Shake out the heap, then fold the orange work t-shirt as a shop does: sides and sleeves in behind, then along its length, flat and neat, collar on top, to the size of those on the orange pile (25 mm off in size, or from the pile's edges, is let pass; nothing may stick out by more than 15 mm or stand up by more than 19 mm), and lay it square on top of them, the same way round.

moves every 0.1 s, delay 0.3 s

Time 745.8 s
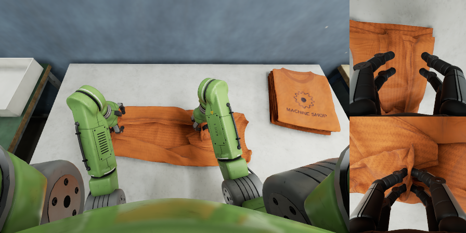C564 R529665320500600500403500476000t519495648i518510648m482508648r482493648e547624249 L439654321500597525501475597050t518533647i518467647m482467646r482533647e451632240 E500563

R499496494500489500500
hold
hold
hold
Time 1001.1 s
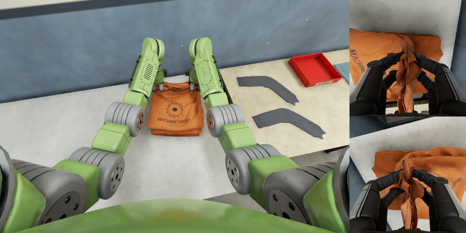C564 R525673378500600502502502400002t518490645i518508644m482510645r482490645e538613301 L478673377500600502497498600003t519509646i518490646m482490645r482510645e462610300 E500563

Re500502504 Le501503503
Re500502503 Le501502503
Re500501503 Le501501503
Re500500503 Le501500503
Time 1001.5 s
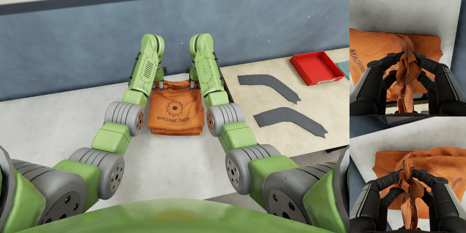C564 R525669378500600502502502400002t518490645i518508644m482510645r482490645e538613301 L478669377500600502497498600003t519509646i518490646m482490645r482510645e462609300 E500563

Re500500503 Le501500503
Re500500503 Le501500503
Re500500503 Le501500503
Re500500503 Le501500503
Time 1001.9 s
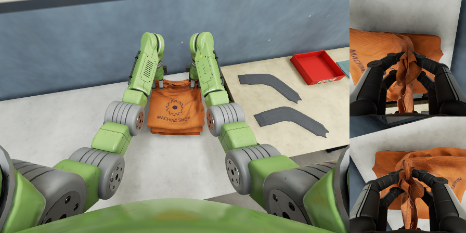C564 R525668378500600502502502400002t518490645i518508644m482510645r482490645e538612301 L478668377500600502497498600003t519509646i518490646m482490645r482510645e462609300 E500563

Re500500503 Le501500503
hold
hold
hold
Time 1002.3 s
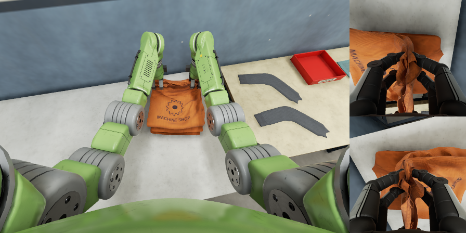C564 R525667378500600502502502400002t518490645i518508644m482510645r482490645e538612301 L478667377500600502497498600003t519509646i518490646m482490645r482510645e462609300 E500563

Re500499503 Le501499503
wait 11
B502500500
B508500500
B516500500
B518500500
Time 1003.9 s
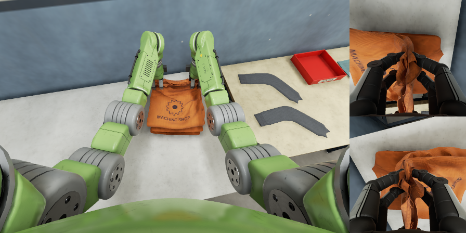C564 R525666378500600502502502400002t518490645i518508644m482510645r482490645e538612301 L478667377500600502497498600003t519509646i518490646m482490645r482510645e462608300 E500563

B512500500
hold
hold
hold
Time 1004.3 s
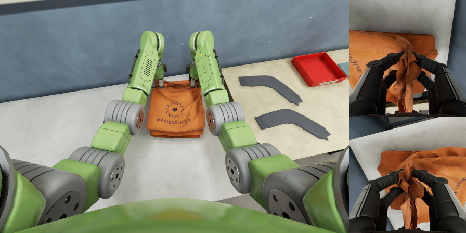C564 R525667379500600502502502400002t518490645i518508644m482510645r482490645e538612301 L478667378500600502497498600003t519509646i518490646m482490645r482510645e462608300 E500563

hold
hold
hold
hold
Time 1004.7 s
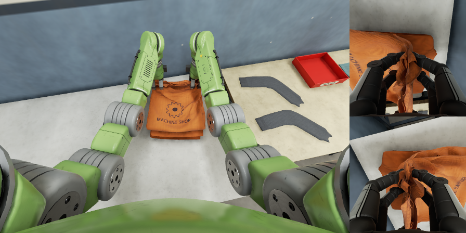C564 R525666378500600502502502400002t518490645i518508644m482510645r482490645e538613301 L478666377500600502497498600003t519509646i518490646m482490645r482510645e462609300 E500563

hold
hold
hold
hold
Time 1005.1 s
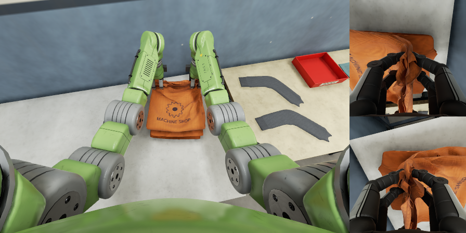C564 R525667378500600502502502400002t518490645i518508644m482510645r482490645e538612301 L478667377500600501497499600003t519509646i518490646m482490645r482510645e462608300 E500563

R500500499 L500500499
R500506500e500504503 L500506500e500504503
R500514500e500513502 L500514500e500513503
R500521499e500520502 L499522499e500520502
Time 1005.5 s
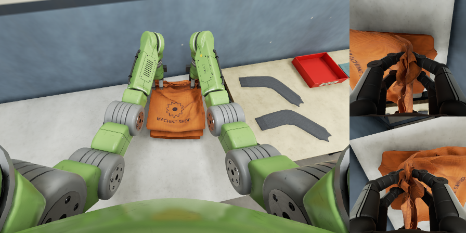C564 R525666378500600502502502400002t518490645i518508644m482510645r482490645e538612301 L478666377500600502497498600003t519509646i518490646m482490645r482510645e462609300 E500563

R500524499e500522502 L499524499e500522502
R500524498e500522502 L500524498e500522502
R500521498e500521502 L500520498e500521502
R500513498e500517503 L500513498e500517503
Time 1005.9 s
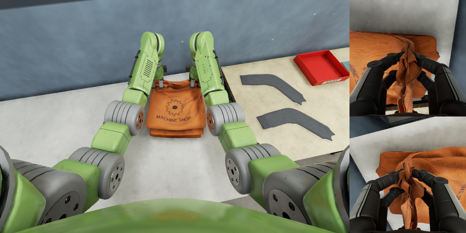C564 R525667378500600502502502400002t518490645i518508644m482510645r482490645e538611301 L478668377500600502497499600003t519509646i518490646m482490645r482510645e462607300 E500563

hold
L500500499m500522489
hold
hold
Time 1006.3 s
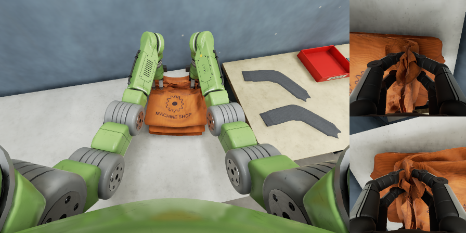C564 R525666378500600502502502400002t518490645i518508644m482510645r482490645e538612301 L478667377500600502497498600003t519509646i518490646m482490645r482509645e462608300 E500563

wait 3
R500500499
hold
R500500500 L499500500
R500501503499500500500 L499500503499500500500
R500501506498499500500 L499501505
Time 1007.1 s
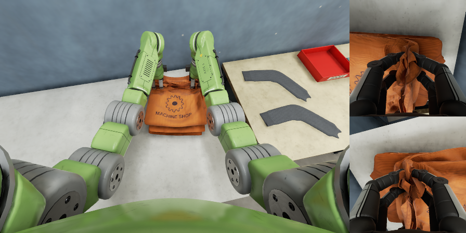C564 R525667378500600502502502400002t518490645i518508644m482510645r482490645e538612301 L478667377500600502497498600003t519509646i518490646m482490645r482510645e462609300 E500563

R500501507 L499501505499499500500
R499501504 L499501504499499500500
R499500501500500500500
hold
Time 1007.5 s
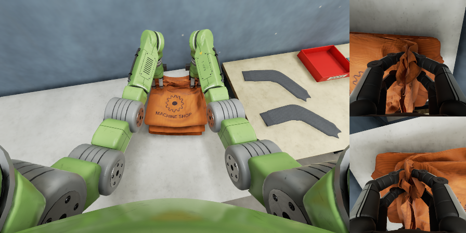C564 R525667380500600500503500400002t518490645i518508644m482510645r482490645e538611304 L478667379500600501497499600003t519509646i518490646m482490645r482510645e462607302 E500563

hold
hold
hold
hold
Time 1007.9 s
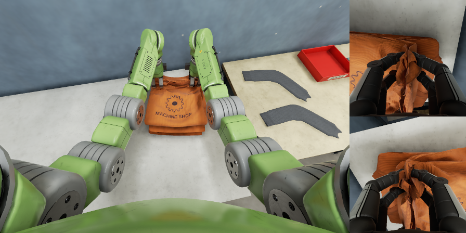C564 R525667381500600500503500400002t518490645i518508644m482510645r482490645e538609305 L478667380500600500496500600003t519509646i518490646m482490645r482510645e462606304 E500563

hold
Rt500506497i500489495m500488494r500512494 Lt500493496i500514493m500513494r500487494
R501499498t500487502i500511502m500510501r500490501 Lt500513501i500491500m500490500r500510501
R501498498t500471502i500531503m500529502r500471502 L499498498t500530501i500471501m500471501r500529502
Rt500469501i500535502m500533502r500467502 Lt500532501i500466502m500467502r500533502
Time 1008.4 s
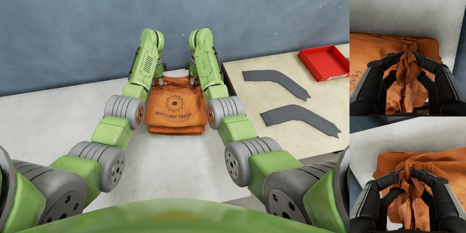C564 R525667381500600500503500400002t518490645i518508644m482510645r482490645e538609305 L478667380500600500496500600003t519509646i518490646m482490645r482510645e462606304 E500563

Rt500481499 Lt500520500i500474501m500476501
Rt500493499i500511499m500511499r500489499 Li500488500
R500498499 L500498499i500497500r500503500
Rm500501500 Lm500499500r500501500
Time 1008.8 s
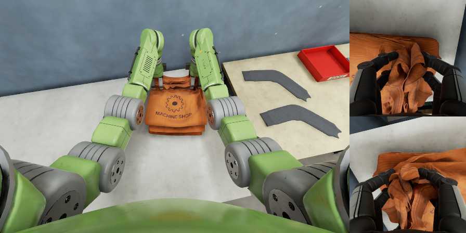C564 R525667381500600500503500400052t518464647i518532647m482532647r482467647e538609305 L478667380500600500497500600052t519536647i518468647m482467647r482532647e462606304 E500563

Rt500498500i500502500m500503500r500498500 Lt500503500i500497500m500497500r500503500
R500499499t500497500i500503500m500503500r500497500 L500499499
R500498500 L500498500
hold
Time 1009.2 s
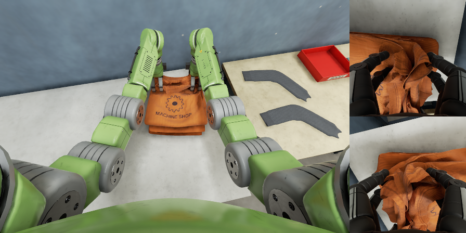C564 R525667381500600500503500400070t518457646i518543647m482543646r482457646e538609305 L478667380500600500497500600070t519543647i518457647m482457647r482543647e462606304 E500563

R500499500 L500499500
R500499500 L499499500
R500498501 L499499501
L500499501
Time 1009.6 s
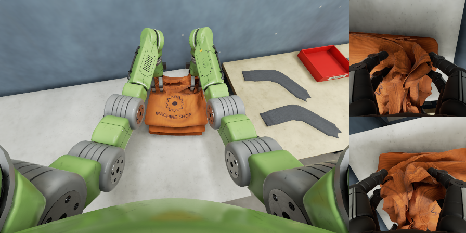C564 R525666382500600500503500400075t518454646i518546647m482545646r482454646e538609305 L478666380500600500497500600076t519546647i518454647m482455647r482545647e462606304 E500563

R500499501 L500499500
R500499501 L500498501
R500498502t500498500i500502500m500503500r500498500 L500498502t500502500i500498500m500498500r500502500
R500498503 L500498503
